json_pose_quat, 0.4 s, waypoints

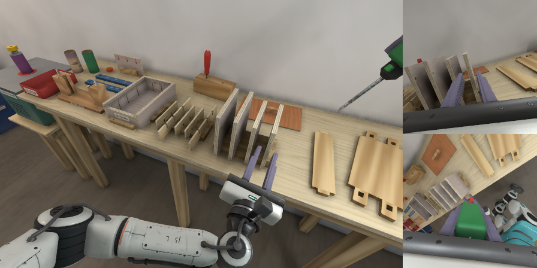R 453 -324 380, 15 36 -92, -93 -27 -26, 42. L 494 -173 101, 89 -45 1, -44 -89 -14, 34. Base. Head 0 43. Camera 153 0 497, 73 0 -68, 0 -100 0
{"right": {"position": [0.453, -0.324, 0.380], "rotation": [0.195, -0.795, 0.572, 0.045], "gripper": 0.042}, "left": {"position": [0.494, -0.173, 0.101], "rotation": [0.117, 0.670, -0.208, 0.703], "gripper": 0.034}, "base": [0.000, 0.000, 0.000], "head": [0.001, 0.751]}

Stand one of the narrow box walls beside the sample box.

{"right": {"position": [0.452, -0.324, 0.381], "gripper": 0.032}, "left": {"position": [0.495, -0.177, 0.082], "rotation": [0.153, 0.690, -0.153, 0.691]}, "head": [0.003, 0.751]}
